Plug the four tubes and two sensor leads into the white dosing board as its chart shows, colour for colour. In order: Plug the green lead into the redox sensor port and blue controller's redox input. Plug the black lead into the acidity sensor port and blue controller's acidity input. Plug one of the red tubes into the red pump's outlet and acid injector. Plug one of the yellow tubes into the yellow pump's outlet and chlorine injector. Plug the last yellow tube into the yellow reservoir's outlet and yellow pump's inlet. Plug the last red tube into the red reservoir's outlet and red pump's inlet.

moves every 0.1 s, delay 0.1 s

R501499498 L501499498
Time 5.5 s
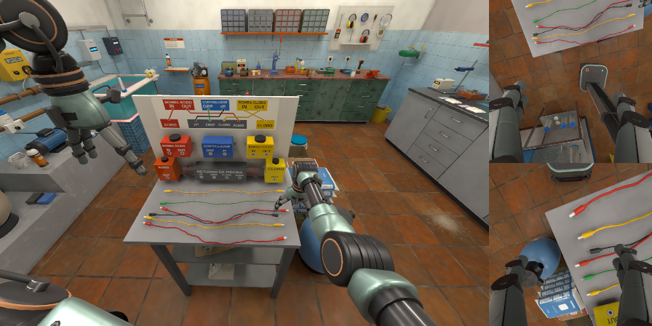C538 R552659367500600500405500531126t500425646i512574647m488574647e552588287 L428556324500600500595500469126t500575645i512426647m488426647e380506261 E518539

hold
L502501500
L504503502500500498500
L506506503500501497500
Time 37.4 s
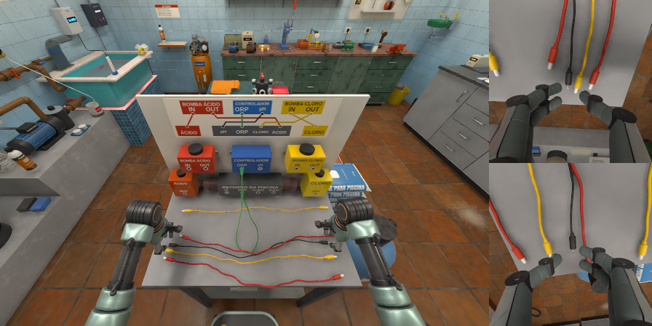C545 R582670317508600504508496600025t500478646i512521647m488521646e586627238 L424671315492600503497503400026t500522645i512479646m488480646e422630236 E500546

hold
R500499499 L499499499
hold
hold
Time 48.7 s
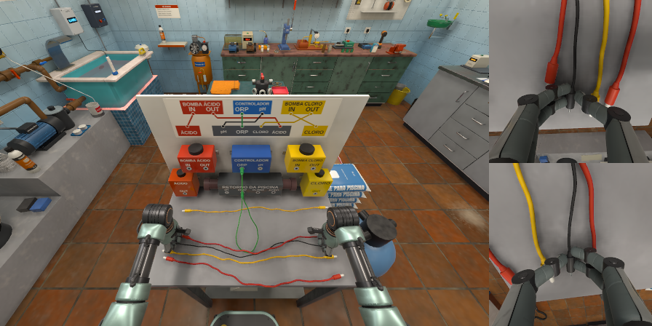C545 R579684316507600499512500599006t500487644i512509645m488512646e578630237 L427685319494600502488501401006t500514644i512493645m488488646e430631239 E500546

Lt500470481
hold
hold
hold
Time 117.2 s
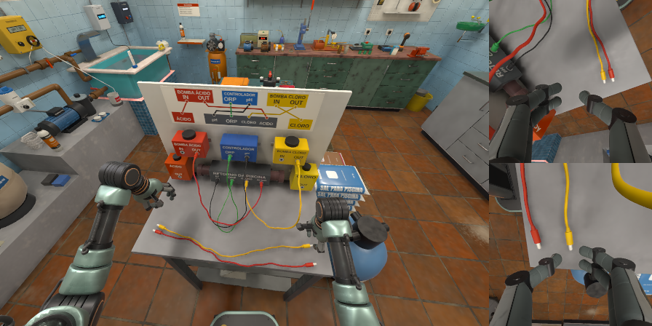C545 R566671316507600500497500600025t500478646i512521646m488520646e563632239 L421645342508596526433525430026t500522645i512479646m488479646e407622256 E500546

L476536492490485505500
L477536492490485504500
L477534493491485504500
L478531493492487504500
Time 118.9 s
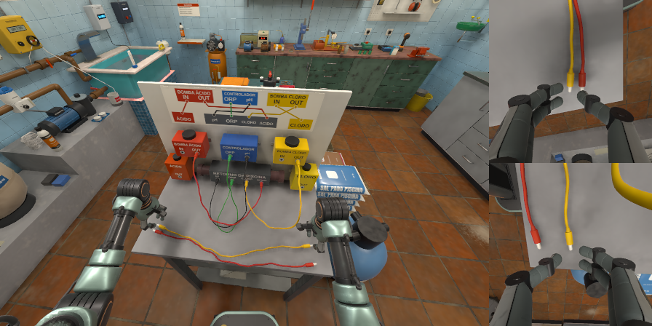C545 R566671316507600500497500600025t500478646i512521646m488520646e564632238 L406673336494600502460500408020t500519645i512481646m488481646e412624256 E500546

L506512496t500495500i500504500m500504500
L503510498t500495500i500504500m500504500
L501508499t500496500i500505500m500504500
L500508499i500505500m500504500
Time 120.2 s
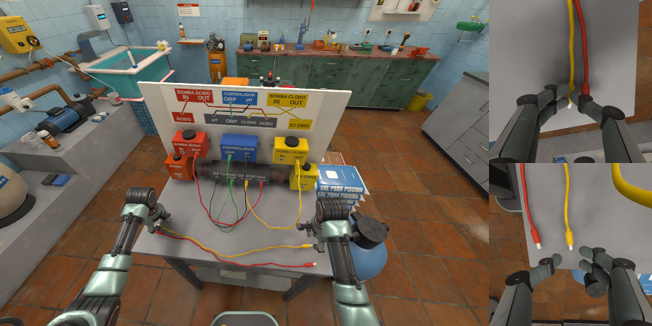C545 R566671316507600500497500600025t500478646i512521646m488520646e563632239 L409682335494600503459501409000t500507644i512491646m488491645e415626254 E500546

L501500502t500497499
L503499505i500503499
L505499508
L505500509m500501500
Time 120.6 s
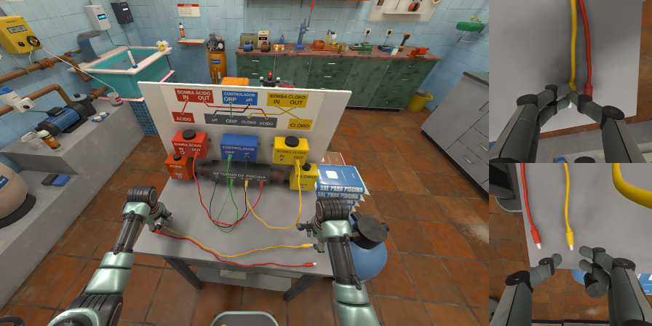C545 R566671316507600501497500600025t500478646i512521646m488520646e563632239 L409682337494600503459501409000t500506644i512492645m488492645e416626255 E500546

L505500510
L505500509
L503500505
hold
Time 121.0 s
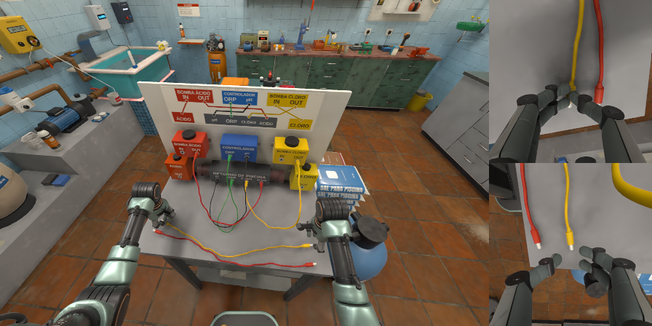C545 R566671316507600500497500600025t500478646i512521646m488520646e563632239 L411682341494600503459500409000t500506644i512492645m488492645e419625259 E500546

Lt500499500
Li500501500
L500499499m500499500
L500493499t500503501i500498501m500497501
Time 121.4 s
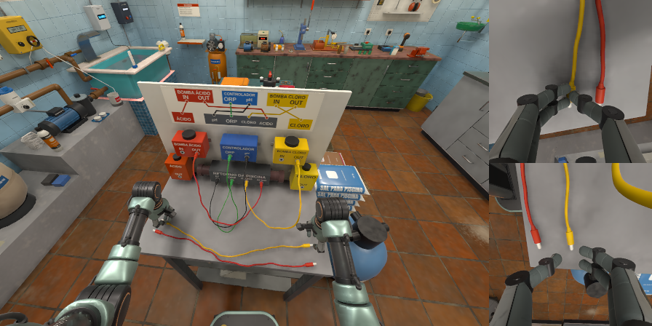C545 R566671316507600501497500600025t500478646i512521646m488520646e563632239 L411682341494600503459500409000t500506644i512492645m488493645e419625260 E500546

L498486499t500510501i500492501m500491501
L494479500t500515501i500488501m500488501
L491476502i500489501m500490501
L490479503
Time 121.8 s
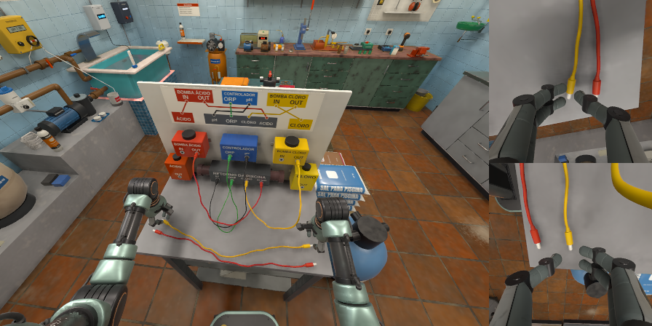C545 R566671316507600500497500600025t500478646i512521646m488520646e563632238 L410676341494600503459500409015t500517645i512485646m488484646e417625260 E500546

L491484503
L495491502
hold
hold
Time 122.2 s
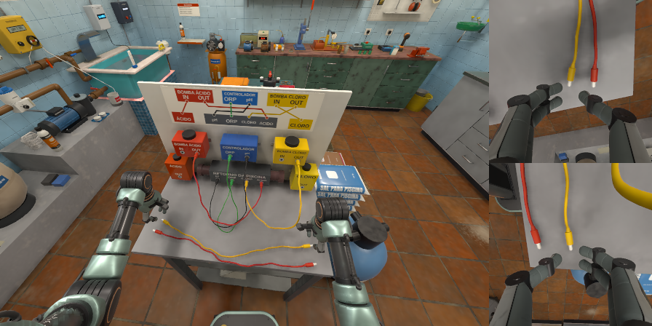C545 R566671316507600500497500600025t500478646i512521646m488520646e564632238 L407671343494600503459501409024t500521645i512480647m488480646e414623262 E500546

hold
hold
R494506498500498500500 L505505496500503500500
R488513497500496500500 L511512493500506500500
R486517497500495500500 L513517492500508500500
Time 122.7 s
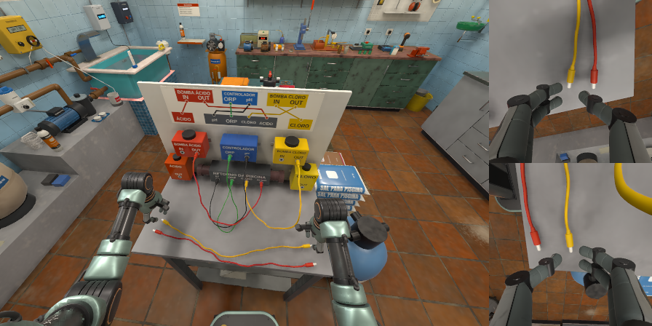C545 R564673316507600500496500600025t500478646i512521646m488520646e562632238 L408672342494600503456500410024t500521645i512480647m488480647e414623261 E500546

R489517498500496500500 L512519493500507500500
R494517499 L508518495500505500500
R498517499500499500500 L504517498
R500515499 L501515499
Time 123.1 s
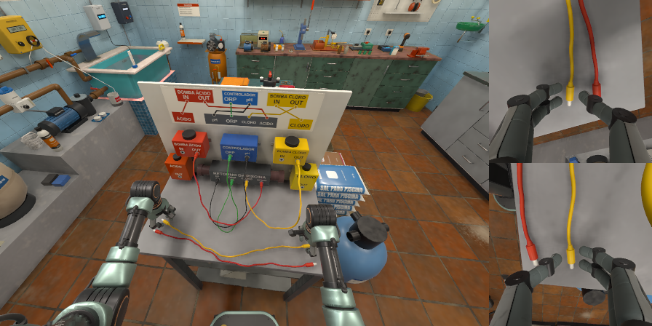C545 R560680316507600500491500600025t500478646i512521646m488520646e556632236 L412680340495600504448500414024t500521645i512480647m488480647e419626258 E500546

R500513499 L501513499
R500507499 L501507499
Ri500500501 L500503498i500499500
hold
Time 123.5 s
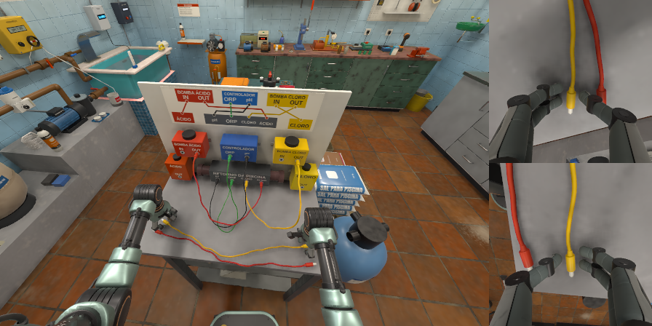C545 R560684316507600501491500600025t500479646i512521646m488520646e556632236 L412684340495600504448501414024t500521645i512481646m488480647e420626259 E500546

hold
Lt500501501i500498501
Ri500500501
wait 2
Rt500505500i500497501m500497501 Lt500497501i500502501m500504500
Ri500496501m500496501 Lt500496500i500503501m500505500
Rt500506500i500495500m500496500 Lt500495500i500504501
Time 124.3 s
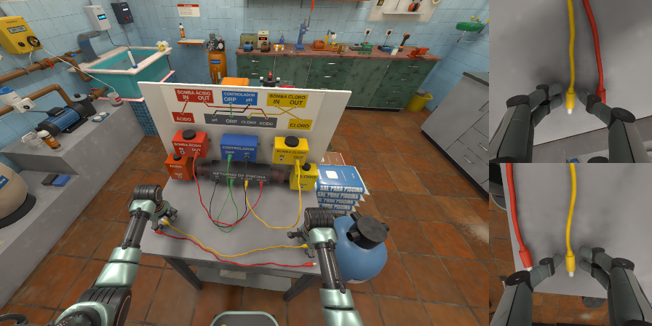C545 R560684316507600501491500600024t500479646i512520646m488520646e556632236 L412684340495600504448501414023t500520645i512480646m488480647e420626259 E500546

Rt500506500i500495500m500494500 Lt500494500i500505500m500505500
Rt500506500i500495500m500494500 Lt500495500i500505500m500505500
Rt500506500i500495500 L499503497499500501500t500495500i500505500m500505500
Rt500500499i500495500m500499499 Lt500501500i500504500m500500499
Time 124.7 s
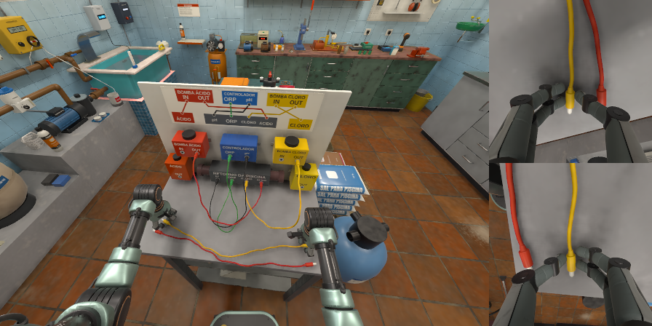C545 R560684316507600501491500600012t500486646i512516646m488514647e556632236 L412684340495600504448501414012t500514646i512484646m488486647e420626259 E500546

R500503499i500495500 Lt500501500i500504500m500500499
Rt500499500i500495500 Li500504500
hold
Rt500500501i500496500 Li500504500
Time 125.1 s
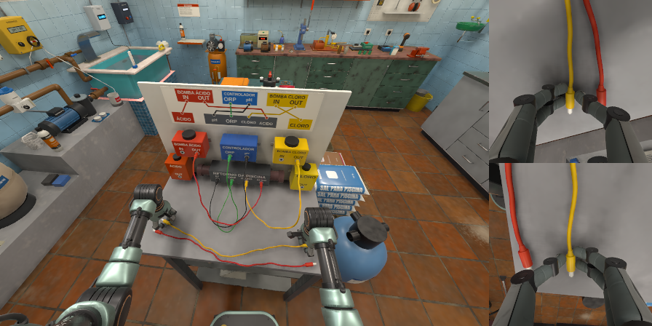C545 R560684316507600501491500600011t500485646i512511646m488514646e556632236 L412684340494600504448500414011t500515645i512488646m488486646e420626259 E500546

Rt500506498i500496499m500495499
Rt500520491i500486494m500485494 Lt500494498i500503499m500505499
Rt500531482i500477488m500476489 Lt500481491i500513494m500515494
Rt500533479i500474486m500474487 Lt500470482i500522488m500524488
